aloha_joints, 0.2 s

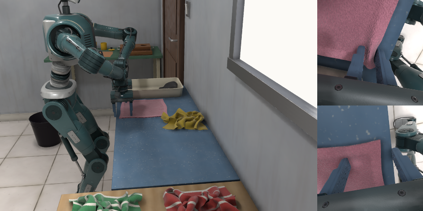R joints 76 66 -115 130 -120 66 -19, 292 -252 814, 1 0 -100, -100 -1 -1, 71. L joints 81 1 -115 103 74 -68 18, 294 -59 814, 2 -1 -100, -100 -1 -2, 20. Torso joints 417. Base. Camera 315 -1718 1428, 10 93 -37, 99 -11 -2
[1.419, 0.010, -2.001, 1.797, 1.287, -1.186, 0.318, 0.18, 1.334, 1.149, -2.000, 2.260, -2.103, 1.152, -0.333, 0.64, 0.417, 0.000, 0.000, 0.000]

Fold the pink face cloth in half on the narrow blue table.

[1.409, 0.012, -2.004, 1.763, 1.298, -1.175, 0.281, 0.09, 1.335, 1.132, -1.995, 2.222, -2.066, 1.145, -0.363, 0.61, 0.416, 0.000, 0.000, 0.000]
